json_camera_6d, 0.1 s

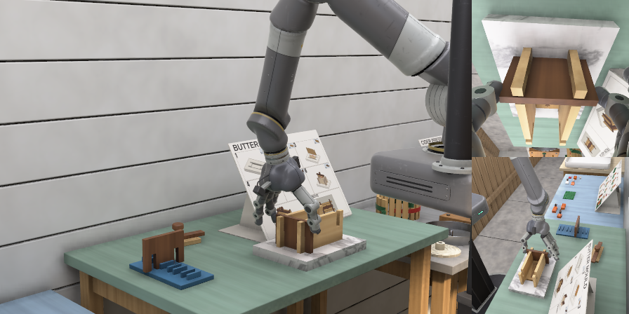R 145 160 1607, 25 88 40, -70 -12 70, 109, tips 0 -69 176, 30 95 176, 0 63 178, -30 108 170. Base. Camera 533, 0 -99 -17
{"arm": {"position": [0.145, 0.160, 1.607], "rotation": [-0.671, 0.452, -0.588, -0.700, -0.124, 0.704], "gripper": 0.109, "thumb": [0.000, -0.069, 0.176], "index": [0.030, 0.095, 0.176], "middle": [0.000, 0.063, 0.178], "ring": [-0.030, 0.108, 0.170]}, "base": [0.000, 0.000, 0.000]}

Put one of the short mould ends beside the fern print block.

{"arm": {"position": [0.145, 0.160, 1.607], "rotation": [-0.671, 0.452, -0.588, -0.699, -0.124, 0.704], "gripper": 0.094, "thumb": [0.000, -0.054, 0.177], "index": [0.030, 0.096, 0.176], "middle": [0.000, 0.040, 0.177], "ring": [-0.030, 0.108, 0.170]}, "base": [0.000, 0.000, 0.000]}
